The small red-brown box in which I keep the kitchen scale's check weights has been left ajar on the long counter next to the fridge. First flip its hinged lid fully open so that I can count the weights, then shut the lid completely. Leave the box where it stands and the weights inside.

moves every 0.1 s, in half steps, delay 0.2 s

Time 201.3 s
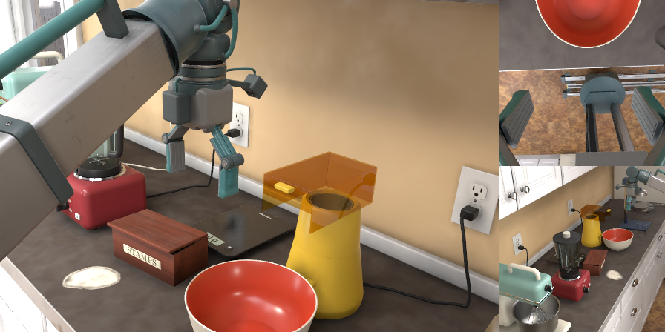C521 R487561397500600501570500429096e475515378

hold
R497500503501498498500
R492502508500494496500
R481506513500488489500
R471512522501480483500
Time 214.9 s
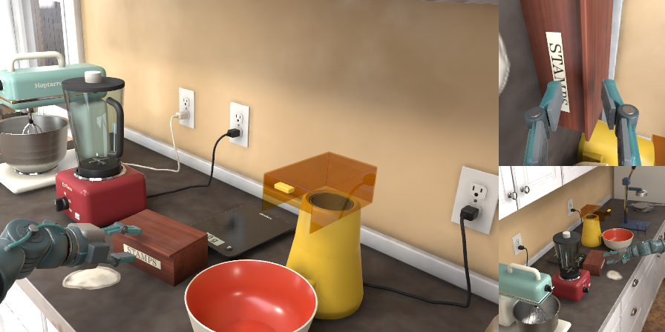C521 R447619454554537575522407530048e413596387

R456428437
R462430448
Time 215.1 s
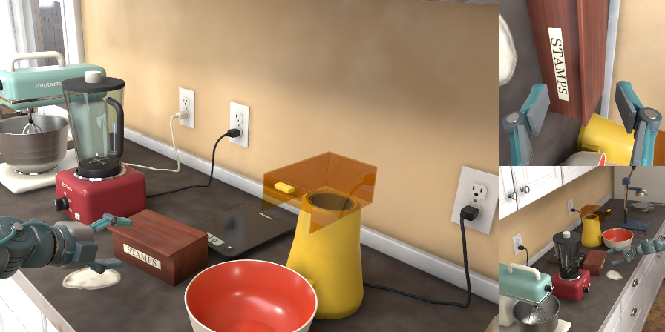C521 R443615449554537575522407530075e410593381

R468438458
R478454471
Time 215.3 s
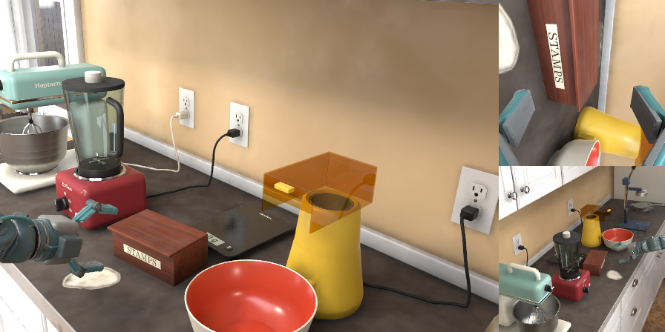C521 R439609443554537575522407530096e406588376

R487468481
R493482490
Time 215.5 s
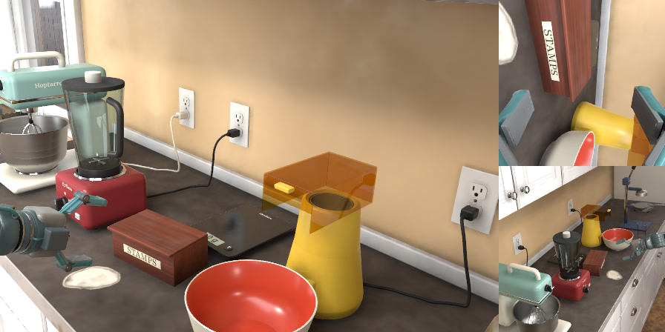C521 R436603440554537575522407530096e404583372

hold
hold
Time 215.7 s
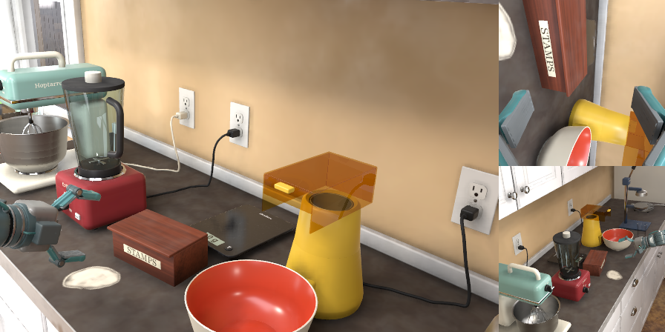C521 R435600438554537575522407530096e403580370

hold
hold
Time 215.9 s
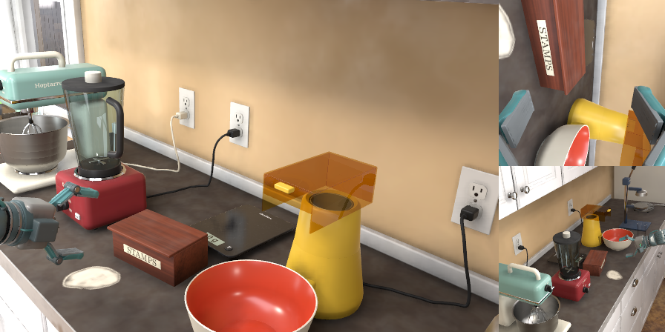C521 R434599437554537575522407530096e403580369

hold
hold
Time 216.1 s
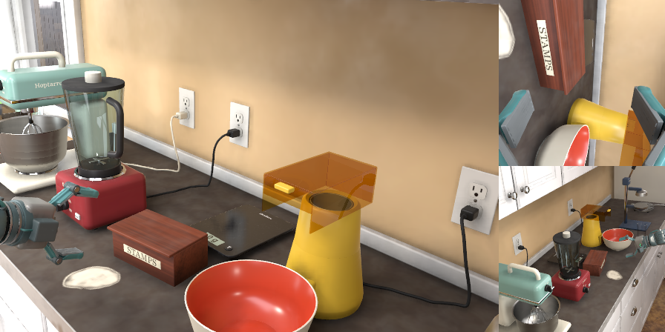C521 R434599437554537575522407530096e402580369

hold
hold
